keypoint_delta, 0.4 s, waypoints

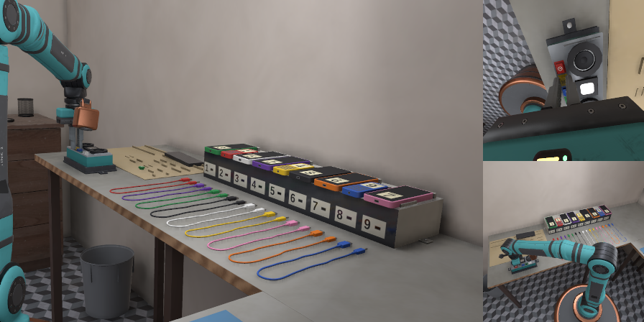R -522 294 1570, 0 100 0, 79 0 62, 11. Camera 360, 1 20 98, 100 -5 0

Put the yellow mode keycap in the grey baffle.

R500516500508500507492500494
